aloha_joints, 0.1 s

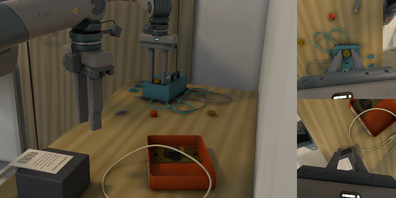R joints 92 40 -82 111 95 -99 8, 561 -186 142, -1 0 -100, 89 -46 -1, 42. L joints 108 61 -112 114 95 -81 -39, 534 364 86, 0 0 -100, -100 0 0, 35. Torso joints 681. Base. Camera 944 -843 466, -32 88 -34, 94 35 2
[1.891, 1.072, -1.962, 1.995, 1.663, -1.407, -0.684, 0.27, 1.599, 0.700, -1.423, 1.931, 1.653, -1.719, 0.148, 0.32, 0.681, 0.000, 0.000, 0.000]

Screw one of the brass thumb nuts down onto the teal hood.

[1.908, 1.069, -1.985, 1.994, 1.668, -1.397, -0.098, 0.28, 1.599, 0.700, -1.423, 1.931, 1.653, -1.720, 0.148, 0.32, 0.681, 0.000, 0.000, 0.000]
